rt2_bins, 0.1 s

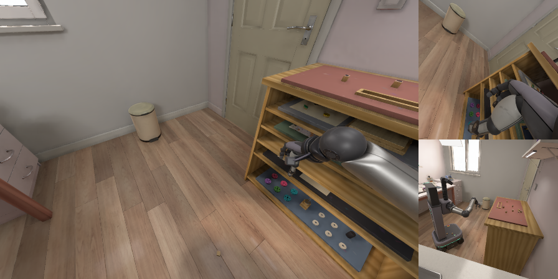R 450 -252 707, 0 0 -100, 100 0 0, 39, tips 12 4 105, 12 75 106, 5 37 62, -8 34 55. Base. Head 0 40. Camera 135 -2 1078, 77 0 -64, 0 -100 0

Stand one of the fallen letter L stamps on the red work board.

0 128 128 120 128 128 128 130 128 128 128 128 128 128 128 128 128 128 128 128 128 128 128 128 128
